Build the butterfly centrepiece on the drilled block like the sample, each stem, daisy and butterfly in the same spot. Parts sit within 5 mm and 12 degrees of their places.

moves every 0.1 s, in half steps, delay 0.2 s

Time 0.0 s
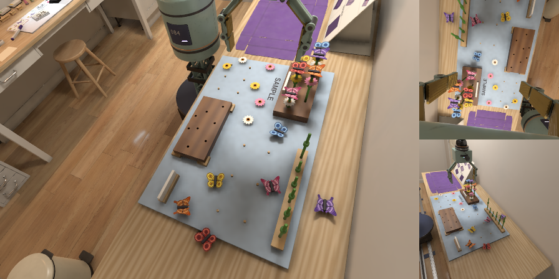C556 R522605385500600500408500540176e483449470

hold
B504500505
B513500518
B525500536
B536499553
B544498564
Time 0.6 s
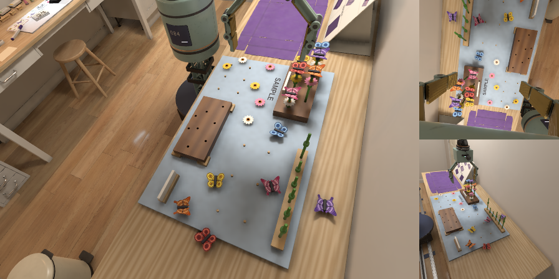C556 R529605384500600500407500536176e486449468

B548496568
B547493567
B542492561
B533492549
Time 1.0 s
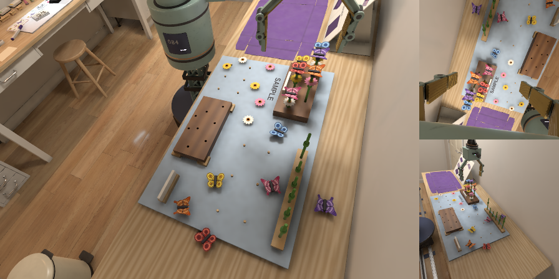C556 R550605385499600500402499520176e492449461

B521494532
B509497514
hold
hold
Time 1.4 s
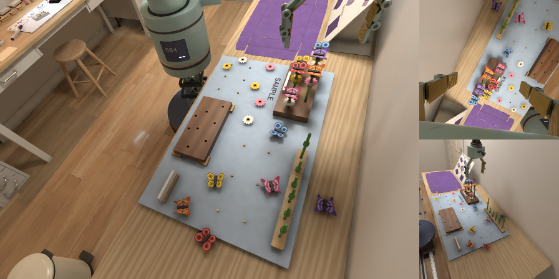C556 R563605388499600500400499507176e498449456

hold
hold
hold
hold
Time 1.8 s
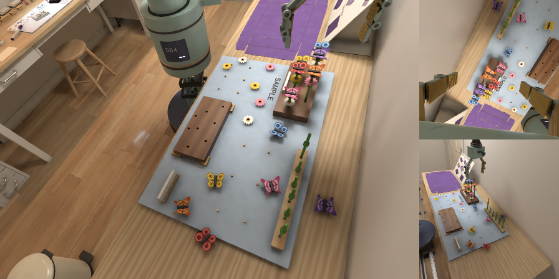C556 R563605389500600500400500507176e497449456

R487504493500500500460
R472506485500502500460
R449512469500504500460
R430518459500506500460
R409524447500508500460
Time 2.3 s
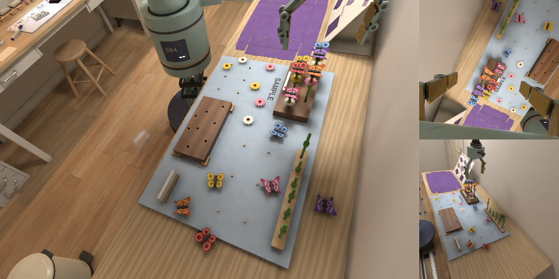C556 R560606387500600500400500508172e496449455

R396526440500508500460
R390526436498508501460
R391528438499508503460
R392528440499510503463
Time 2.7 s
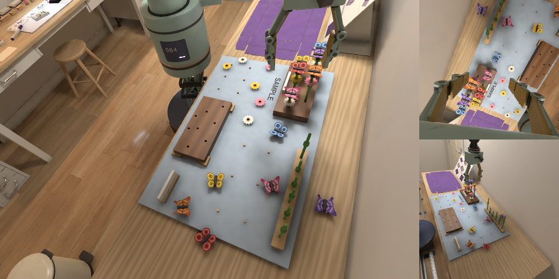C556 R540611375501600501401501513108e486449446

R390526436497510504500
R390526436497508504500
R392526435497508504500
R392528435497510504500
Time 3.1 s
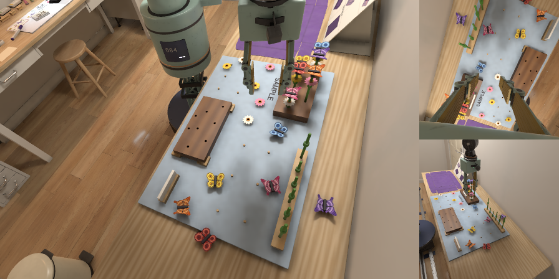C556 R517617362501600501402501520064e476451436

R390528436497510504500
R391526438497508504500
R392526435497508504500
R392528435497508504500
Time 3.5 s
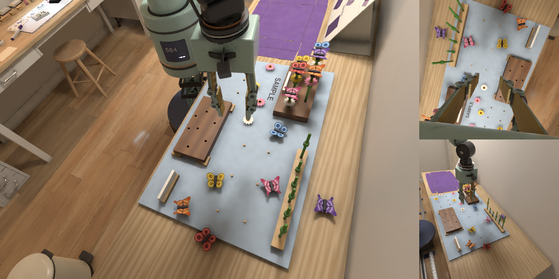C556 R494623349501600501404501526064e465456426

R392528435497508504500
R390528436497510504500
R390528436497510504500
R392528435497508504500
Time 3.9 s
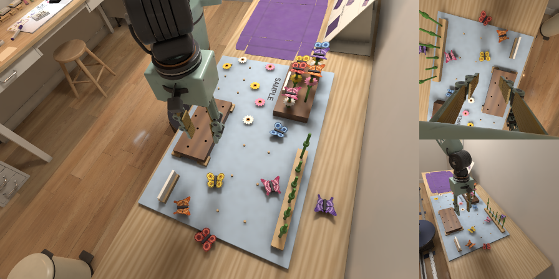C556 R475628337501600501405501531064e456460418

R396528438497508504500
R409532447497508504500
R427536456496506504500
R457538472
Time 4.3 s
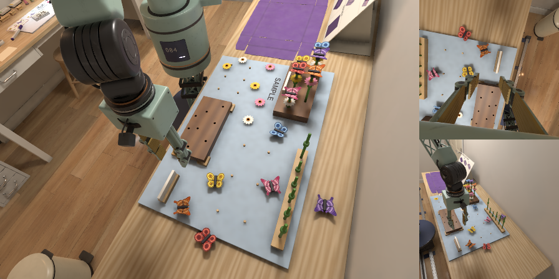C556 R450634323502600502407501538064e441469406

R480536487
R496528496
R499518498
R502508499
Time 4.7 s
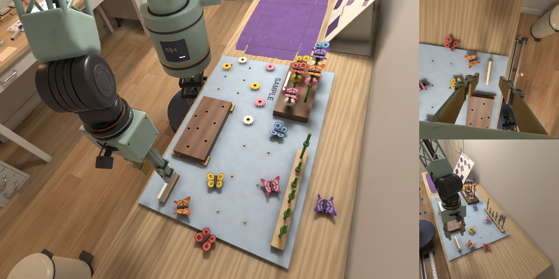C556 R441642318501600501408500540064e438474401

hold
hold
hold
hold
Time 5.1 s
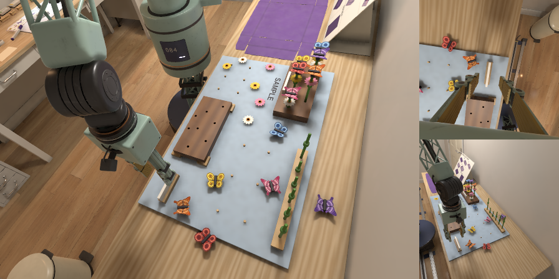C556 R441644318500600500408500540064e439475401

R502512499500502500460
R502526499500502500460
R503536496500500500460
R503536496500500500466
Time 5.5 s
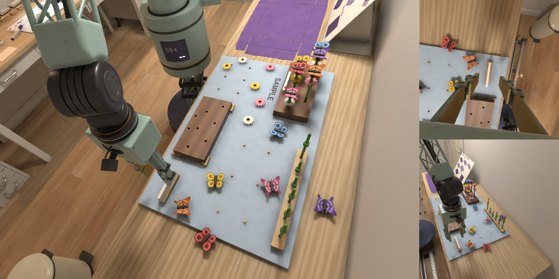C556 R442646318500600500408500540055e439476399

R504534498
R502536499
R500536500
R500532500
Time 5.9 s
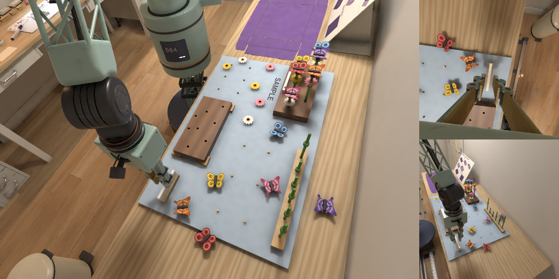C556 R442653317500600500408499540021e439481395

R500526500
R500520500
R500516500
R500508500
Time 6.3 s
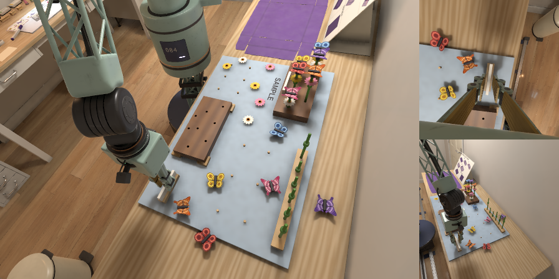C556 R442659317500600500408500540021e439484393

hold
hold
R500500500500500500486
hold
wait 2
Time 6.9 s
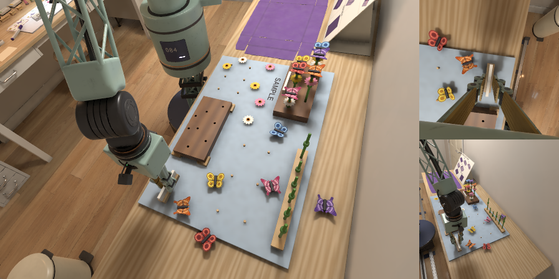C556 R442661317500600500408500540021e439485392

hold
hold
hold
hold
hold
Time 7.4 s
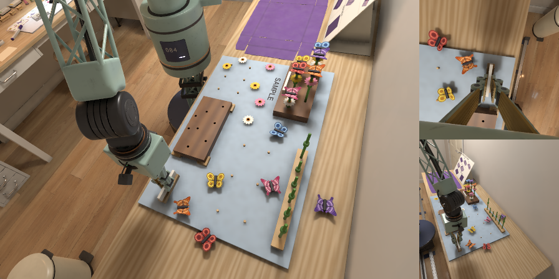C556 R442661317500600500408500540008e439485392

R500500500500500500497
hold
hold
R500486500
R500468500
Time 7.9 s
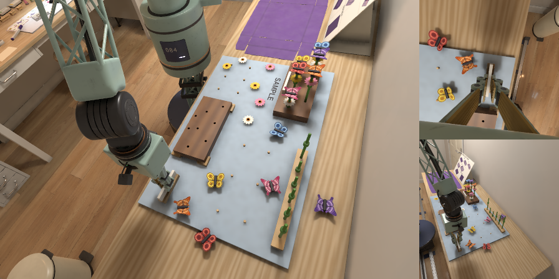C556 R442661317500600500408500540008e439485392

R501444502
R502436508
R514446547
R527466590
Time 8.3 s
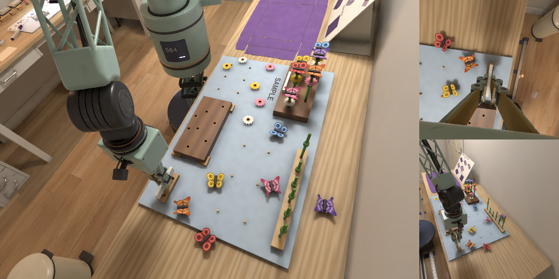C556 R442651318500600500408500540008e439479397

R535482616
R537488624
R536490627
R537490629
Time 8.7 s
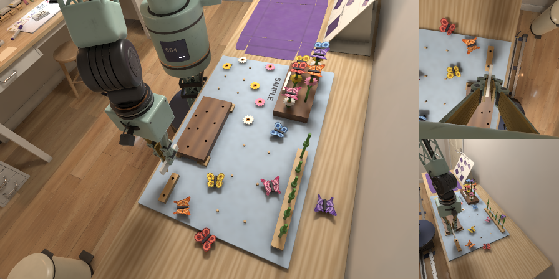C556 R449646339499600498409500540008e443466410

R536490627
R535494621
R529506604505500497500
R524520584
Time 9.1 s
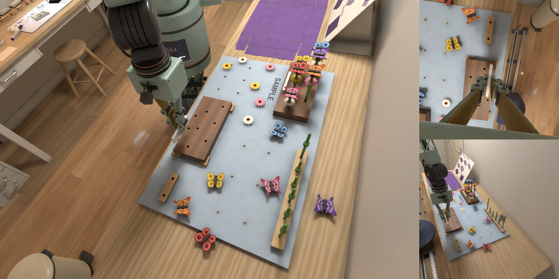C556 R456644365499600497408500540008e449455423

R515534553
R509538527
R502532508
R499522503
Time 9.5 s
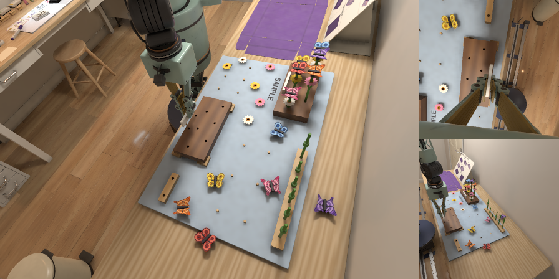C556 R460649378500600498409501540008e452455423

R500508500
hold
hold
hold
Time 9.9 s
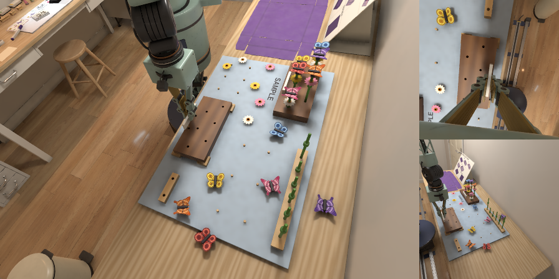C556 R460652378500600500409500540008e452458420

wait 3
R500502500
R502504499
R501508497
R499510498
R500510500
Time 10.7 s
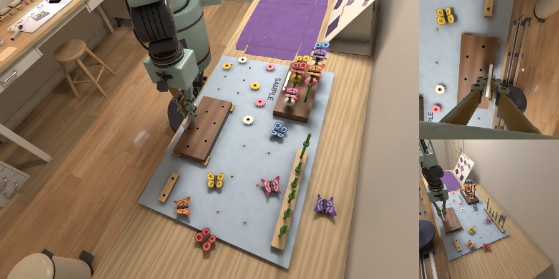C556 R460653378500600500409500540008e452458420

R500510500
R500510500
R500510500
R500508500
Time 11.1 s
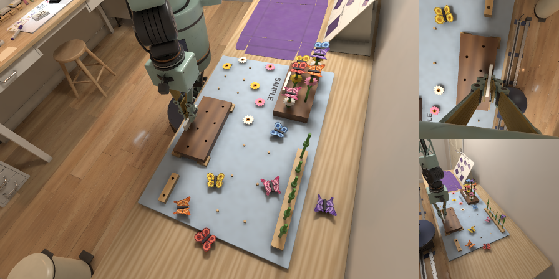C556 R460655378500600500408500540008e452460418

R500510500
R500508500
hold
hold
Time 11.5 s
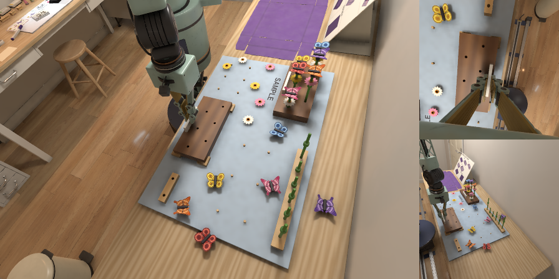C556 R460657378500600500408500540008e453461416

hold
R500502500500500500514
hold
R500500500
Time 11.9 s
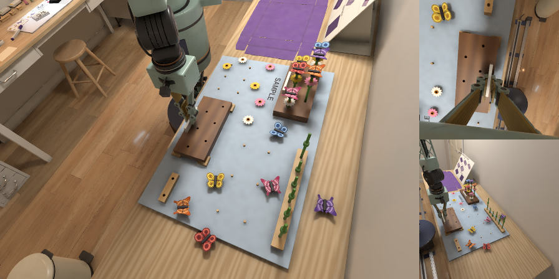C556 R460657378500600500409500540008e453461416

hold
R500498500
R500486500
R500470500
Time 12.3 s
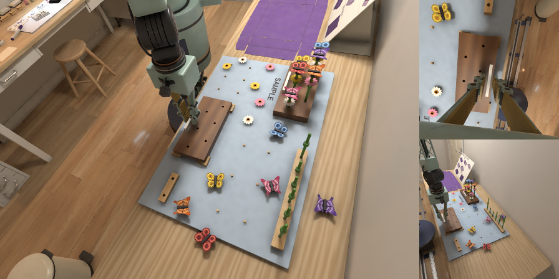C556 R460657378500600500409500540022e453461416

R500446500
R506436495500500500497
R536444478500500500497
R571464454
